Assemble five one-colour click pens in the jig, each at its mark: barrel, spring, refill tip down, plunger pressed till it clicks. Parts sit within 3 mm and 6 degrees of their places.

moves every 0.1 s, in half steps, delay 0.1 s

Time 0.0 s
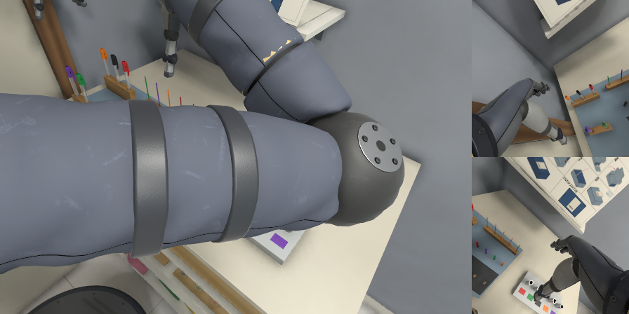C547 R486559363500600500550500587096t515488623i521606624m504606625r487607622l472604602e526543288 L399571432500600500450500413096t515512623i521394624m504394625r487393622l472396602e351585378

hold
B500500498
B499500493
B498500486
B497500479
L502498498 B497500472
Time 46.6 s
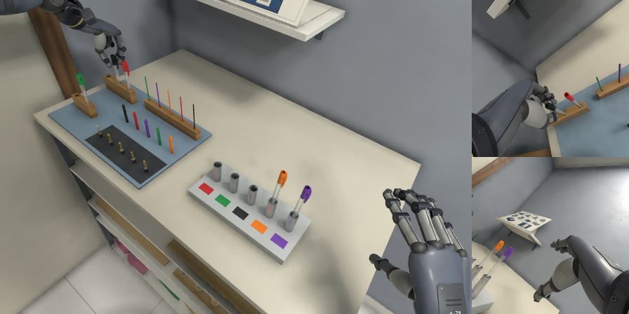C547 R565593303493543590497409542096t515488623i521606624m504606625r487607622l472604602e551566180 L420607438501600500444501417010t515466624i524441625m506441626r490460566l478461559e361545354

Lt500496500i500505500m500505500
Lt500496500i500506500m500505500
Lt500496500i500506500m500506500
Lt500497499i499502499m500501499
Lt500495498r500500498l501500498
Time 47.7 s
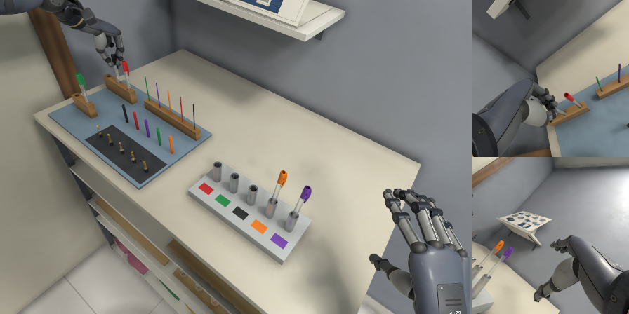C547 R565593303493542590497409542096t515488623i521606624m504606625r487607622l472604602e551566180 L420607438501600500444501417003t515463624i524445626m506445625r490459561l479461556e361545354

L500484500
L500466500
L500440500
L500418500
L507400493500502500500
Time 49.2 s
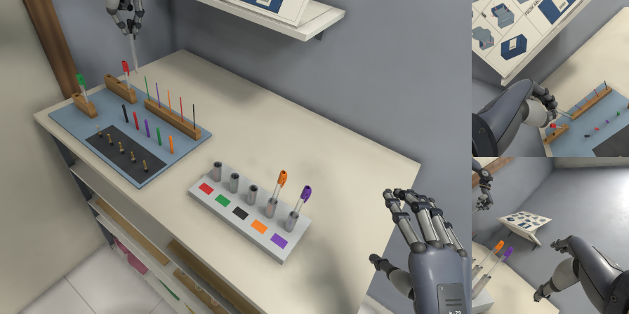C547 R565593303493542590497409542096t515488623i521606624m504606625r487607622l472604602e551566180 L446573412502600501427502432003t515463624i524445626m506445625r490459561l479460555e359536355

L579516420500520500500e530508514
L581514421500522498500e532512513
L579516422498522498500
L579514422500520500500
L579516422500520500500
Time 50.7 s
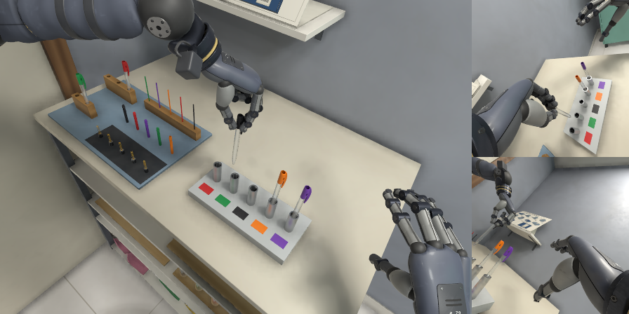C547 R565593303493543590497409542096t515488623i521606624m504606625r487607622l472604602e551566180 L512585347503600500402503483002t515463624i524445626m506445625r490459561l479460555e409550360

L546510455500512498500
L528508472
L512506486500502500500
hold
L498500502
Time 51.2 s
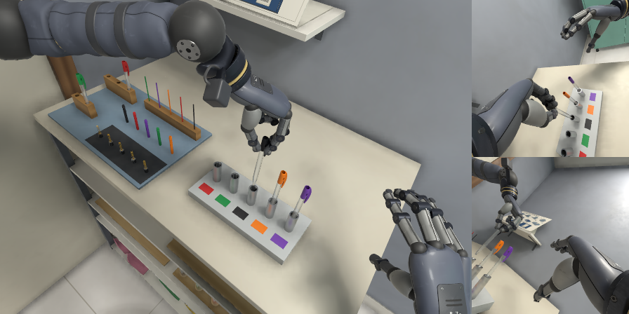C547 R565593303493542590497409542096t515488623i521606624m504606625r487607622l472604602e551566180 L519587340504600500401504489002t516463624i524445626m506445625r490459561l478460555e416552358

hold
hold
hold
L498506500499500496500
L496516499499502494500
L496532499499500494500e484514498
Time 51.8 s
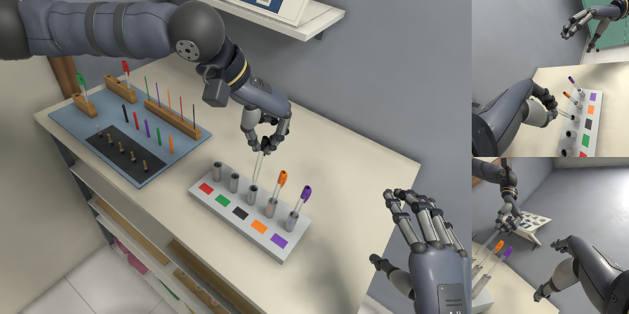C547 R565593303493542590497409542096t515488623i521606624m504606625r487607622l472604602e551566180 L519588340505600500401505489002t516463624i524445626m506445625r490459561l478460555e416552358

L496544499499500496500
L498544500
L500540500
L504530499500500502500
L504520499501500504500t500498500m500501500
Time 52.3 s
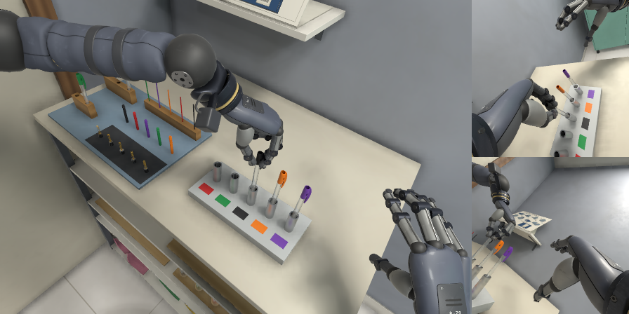C547 R565593303493542590497409542096t515488623i521606624m504606625r487607622l472604602e551566180 L519598340508600499401508489002t516463624i524445626m506445625r490459561l478460555e413557357

L502510500t500499500i500501500
Lt500501500i500499500m500499500
Lt500502500i500498500m500498500
L500498500t500503500i500496500m500496500
Lt500504500i500495500m500495500
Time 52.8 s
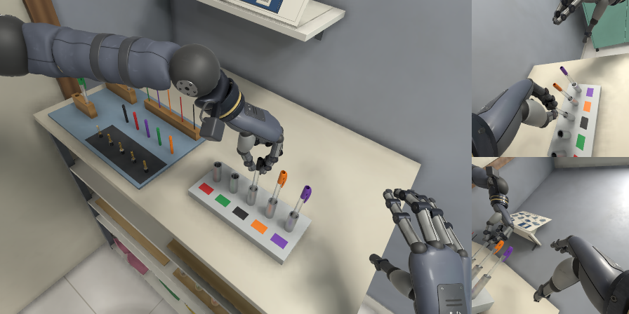C547 R565593303493542590497409542096t515488623i521606624m504606625r487607622l472604602e551566180 L519601340506600499401506489005t515464624i524444626m506444625r490459561l478460555e414558356

Lt500506500i500492500m500492500r500500502l500500502
Lr500501503
Lm500496500r500501503
Lt500502500r500500502l500500502
Lr500500502
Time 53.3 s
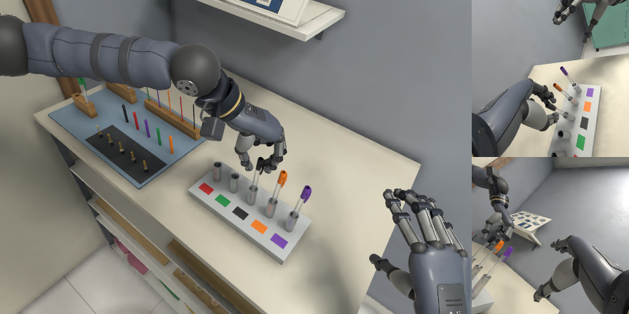C547 R565593303493542590497409542096t515488623i521606624m504606625r487607622l472604602e551566180 L519601340506600499401506489021t515471624i524435626m506435625r490459565l478460558e414558357

Lr500500502
hold
Ll501501501
hold
L500498500
L500486500
L498470502
L485458508500498500500
L470454519500494500500
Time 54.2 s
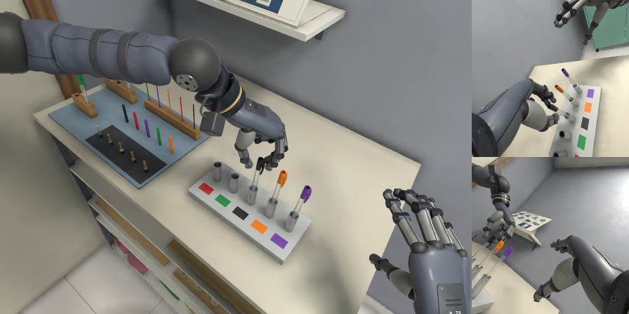C547 R565593303493542590497409542096t515488623i521606624m504606625r487607622l472604602e551566180 L519598340506600499401506489022t515472624i524435626m506435625r490460566l479461559e414557357

L442470535498488500500
L418492550498482502500
L407504558500480502500e406488510
L407506558500478502500
L407506558498480502500
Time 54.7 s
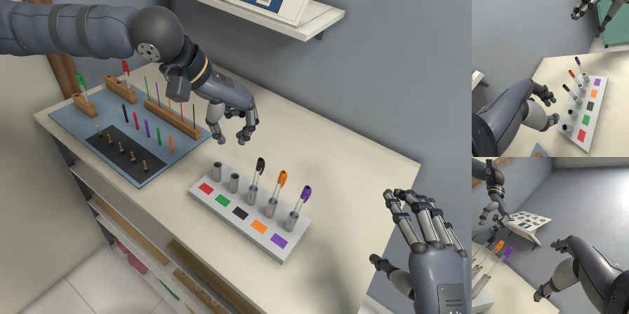C547 R565593303493542590497409542096t515488623i521606624m504606625r487607622l472604602e551566180 L503592350506600500403505477022t515472624i524435626m506435625r490460566l479461559e398553360

L409506558498480502500
L407504558500480502500
L407504556500480502500
L407504558498480502500
L407506558498480502500e422466477
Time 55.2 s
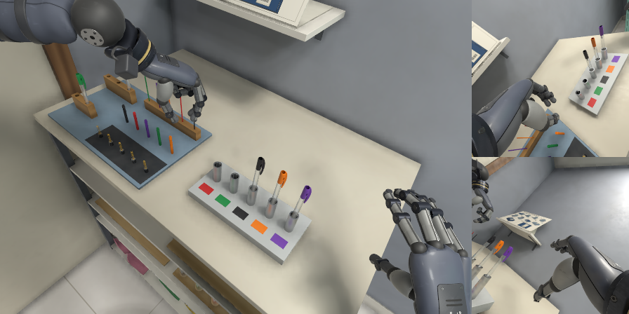C547 R565593303493542590497409542096t515488623i521606624m504606625r487607622l472604602e551566180 L476593367504600500410504457022t515472624i524435626m506435625r490460566l479461559e369547357

L409504558500480502500
L409504556500480502500
L409506556498480502500
L407504558500478502500
L407506558500478502500
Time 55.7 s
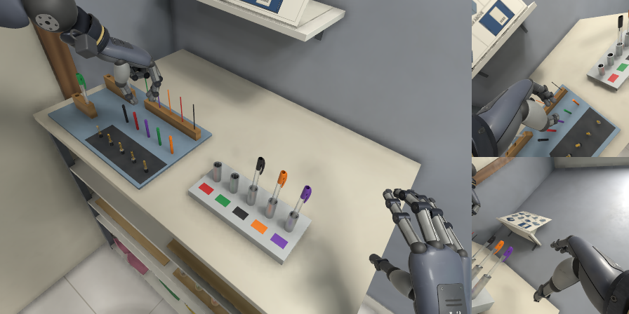C547 R565593303493542590497409542096t515488623i521606624m504606625r487607622l472604602e551566180 L454594381503600500418502443022t515472624i524435626m506435625r490460566l479461559e354540351

L407504558500480502500
L409504558498480502500
L409504558498480502500
L407506558500480502500
L407504558500480502500
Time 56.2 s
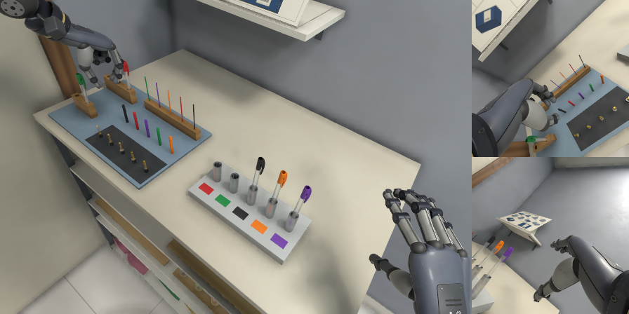C547 R565593303493542590497409542096t515488623i521606624m504606625r487607622l472604602e551566180 L429596397501600500431501428022t515472624i524435626m506435625r490460566l479461559e342532343

L415504553500482502500
L428504545500484502500
L446504534500488500500
L465500523500492500500
L483500511
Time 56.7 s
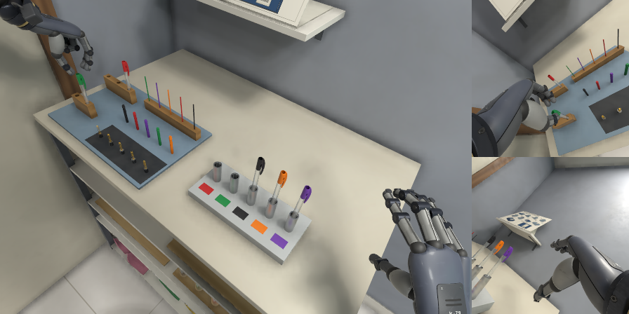C547 R565593303493542590497409542096t515488623i521606624m504606625r487607622l472604602e551566180 L408597410501600500443500418022t515472624i524435626m506435625r490460566l479461559e337528338

hold
hold
hold
L501510496500498500500
L505522493
L503536495
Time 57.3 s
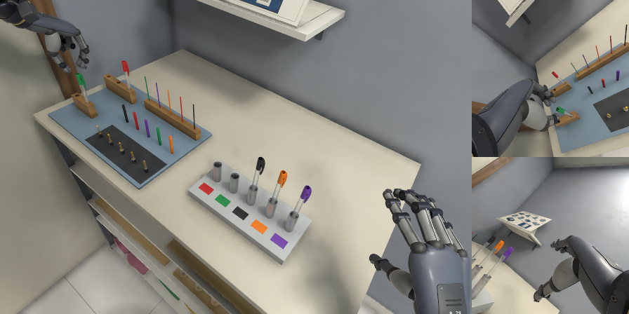C547 R565593303493542590497409542096t515488623i521606624m504606625r487607622l472604602e551566180 L406597411500600500444500417022t515472624i524435626m506435625r490460566l479461559e337527338

L502542498500500502500
L500538500
L500528500
L500514500
hold
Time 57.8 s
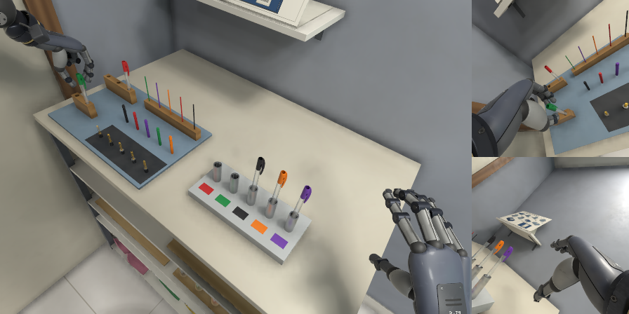C547 R565593303493543590497409542096t515488623i521606624m504606625r487607622l472604602e551566180 L407607411499600500445499417022t515472624i524435626m506435625r490460566l479461559e339530340

hold
Lt500497500i500505500m500504500
L500500500t500496500i500506500m500505500
Lt500496500i500506500m500505500
Lt500496500i500506500m500505500
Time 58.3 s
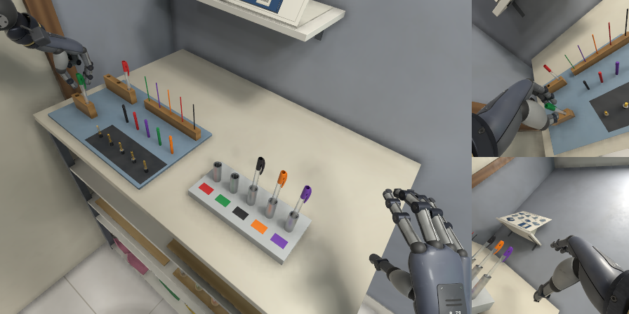C547 R565593303493543590497409542096t515488623i521606624m504606625r487607622l472604602e551566180 L407607411499600500445499417014t515469624i524440626m506439625r490460566l479461559e339530340

Lt500497500i500506500m500505500
Lt500496501i500507500m500505500
Lt500496500i500506499m500505499
Lt500495500m500505500
Lt500496498i499503499m500501499
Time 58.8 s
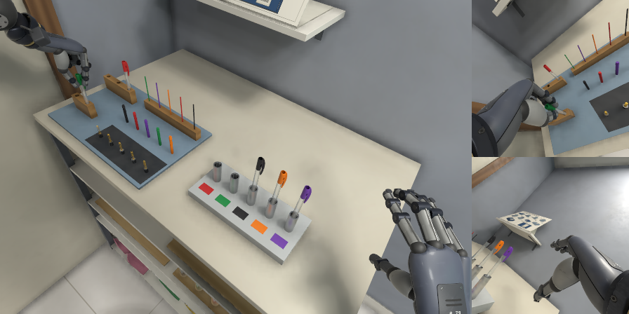C547 R565593303493542590497409542096t515488623i521606624m504606625r487607622l472604602e551566180 L407607411499600500445499417002t515465625i524448626m506446625r490460566l479461559e339530340

Lt500494498m500501499r500500498l500500498
Lt500495498r500500497
Lm500502499r500500497l500500497
Li499503499r500500497l500499498
hold
hold
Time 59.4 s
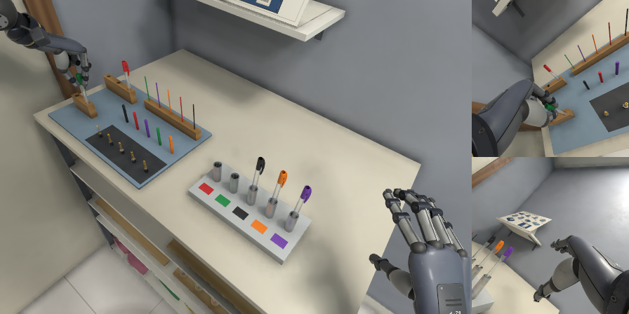C547 R565593303493542590497409542096t515488623i521606624m504606625r487607622l472604602e551566180 L407607411499600500445499417001t515463624i524448626m506445625r490460563l478460556e339530340

L500484500
L500466500i499502499r500499499l501500499
L500440500
L507426495500502500500
L535438477500510498500
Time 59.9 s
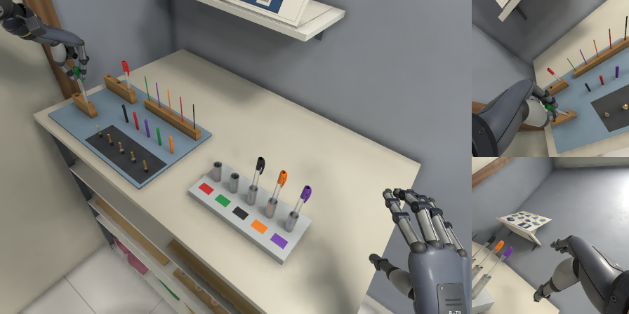C547 R565593303493543590497409542096t515488623i521606624m504606625r487607622l472604602e551566180 L407601411499600500445500417001t515463624i524449626m506445625r490459561l479460555e337528338

L570466455500518498500
L591486444500522500500
L597492443502522500500
L597494443500522498500
L594494442500524498500e535522531
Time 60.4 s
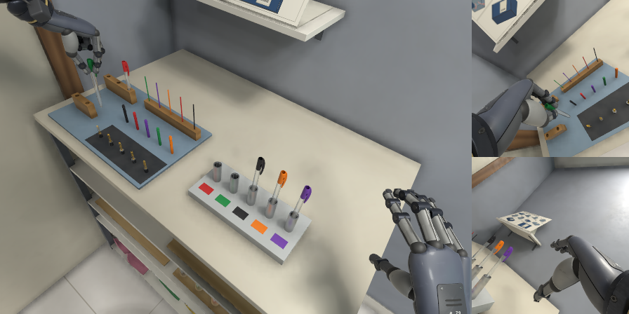C547 R565593303493543590497409542096t515488623i521606624m504606625r487607622l472604602e551566180 L424591400500600501433501426001t515463624i524448626m506445625r490459561l479460555e340530341

L594494442500524498500
L594492442502524498500
L594496440500524498500
L594494442500524498500
L594494442500524498500
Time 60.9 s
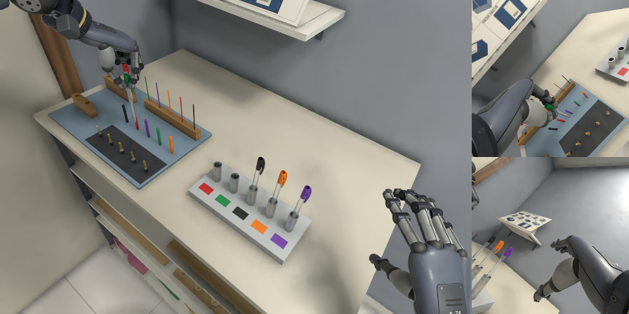C547 R565593303493543590497409542096t515488623i521606624m504606625r487607622l472604602e551566180 L450590384502600501418502443001t515463624i524448626m506445625r490459561l479460555e351537349

L596494441502524498500
L596494441502524500500
L594494442500522500500e585520530
L594494442500522498500
L594492442502522498500
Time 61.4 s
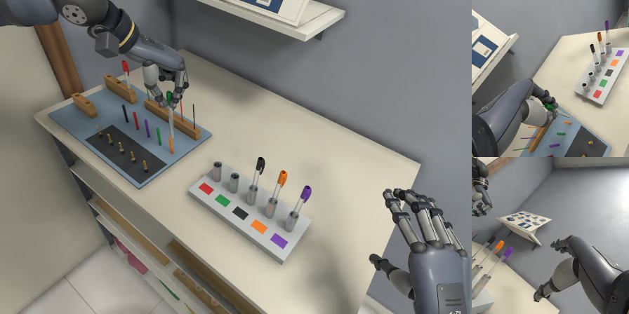C547 R565593303493543590497410542096t515488623i521606624m504606625r487607622l472604602e551566180 L475588368502600501408503462001t515463624i524448626m506445625r490459561l479460555e371546358

L594494442502524498500
L593496444500524498500m500503498
L585498447500522498500
L576500452502518498500
L556502466502514500500
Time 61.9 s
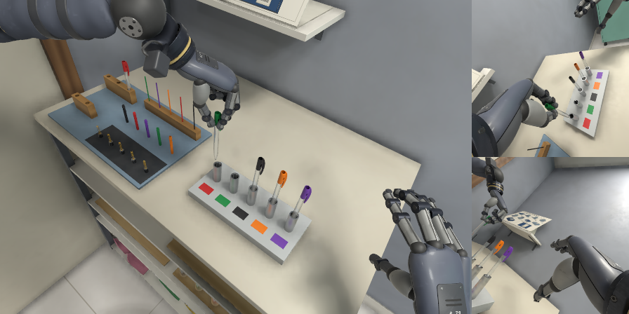C547 R565593303493543590497409542096t515488623i521606624m504606625r487607622l472604602e551566180 L502587351504600501401504484001t515464624i524448626m506446625r490459561l479460555e400551361

L535504479500508500500
L517504489500504498500
hold
hold
hold
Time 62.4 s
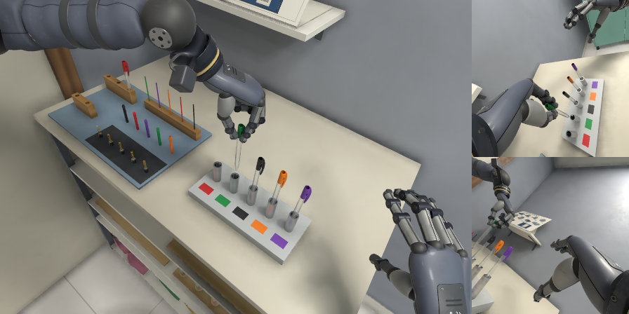C547 R565593303493542590497409542096t515488623i521606624m504606625r487607622l472604602e551566180 L509588347505600501401505490001t515464624i524448626m506446625r490459561l479460555e405552360

L500504500496500501500
L500510500492500503500
L500524502492500503500e502502500
L500538500492500503500
L500544500
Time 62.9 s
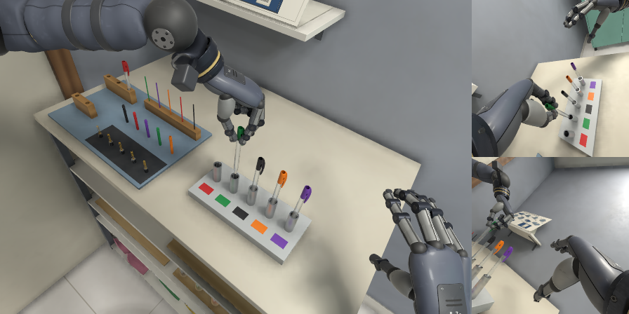C547 R565593303493542590497409542096t515488623i521606624m504606625r487607622l472604602e551566180 L509590347503600497401503490001t515464624i524448626m506446625r490459561l479460555e405552360

L500544500
L502536500
L502524502500500502500t501497500i500501500m500501500
L502510500t500499500
L502502500500500502500t500501500i500499500m500499500
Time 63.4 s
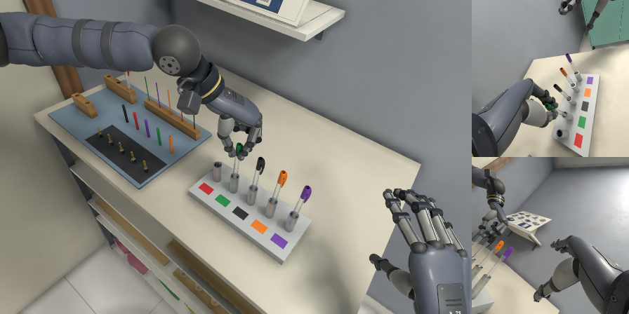C547 R565593303493543590497409542096t515488623i521606624m504606625r487607622l472604602e551566180 L509600347502600495401501489002t515464624i524448626m507446625r490459561l479460555e405556359

Lt500502500i500498500m500498500
Lt500503499i500495500m500497499
Lt500504500i500495500m500496500
Lt500507500i500489500m500492500r500500502l500500502
Lt500504500r500501503l500501503
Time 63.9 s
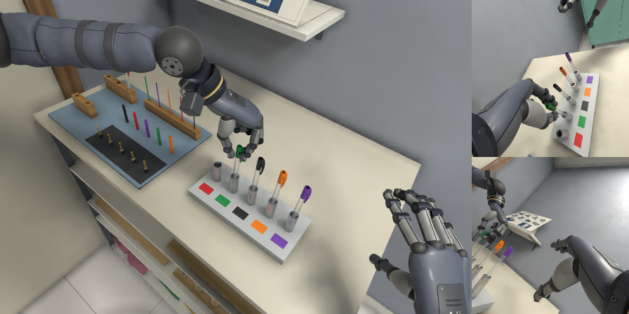C547 R565593303493542590497409542096t515488623i521606624m504606625r487607622l472604602e551566180 L510601347501600495401500489009t515467624i524444626m507442625r490459561l479460555e406556359

Lm500495501r500501503l500502503
Lr500500502l500501503
Lm500499500r500500502
hold
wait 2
L500484500
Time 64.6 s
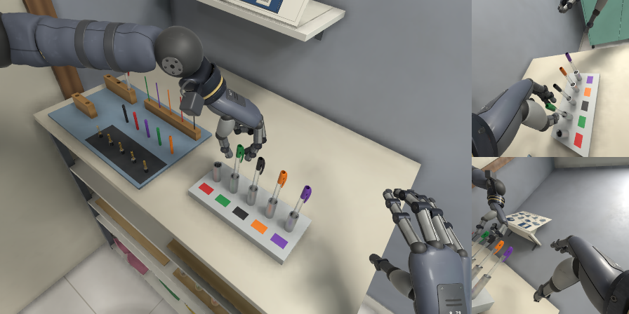C547 R565593303493542590497409542096t515488623i521606624m504606625r487607622l472604602e551566180 L510601347501600495401500489021t515471624i524435626m507435625r490460566l479461559e406556359

L496468503
L486456514500496500500
L472456528500490500500
L449474552500484500500
L430494571500478500500
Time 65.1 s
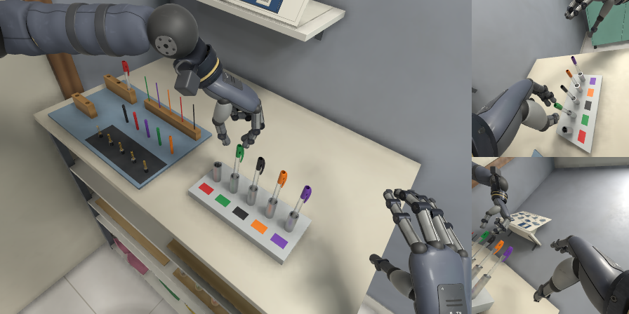C547 R565593303493542590497409542096t515488623i521606624m504606625r487607622l472604602e551566180 L507593350501600495401500486021t515471624i524435626m507435625r490460566l479461559e403553360

L419506581500476502500e421484501
L419506583500476502500
L421506582502476502500
L423506580502476502500
L421506580502476502500
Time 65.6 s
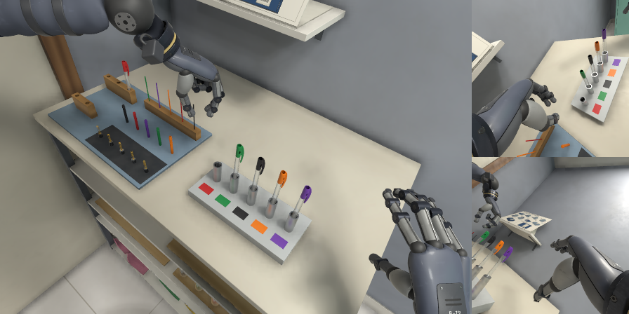C547 R565593303493542590497409542096t515488623i521606624m504606625r487607622l472604602e551566180 L487593371501600496406500465021t515471624i524435626m507435625r490460566l479461559e383549360

L421504582502474502500
L421506580500474500500
L421506580500476500500e452480487
L421506580502476502500e458478488
L423504580502476502500
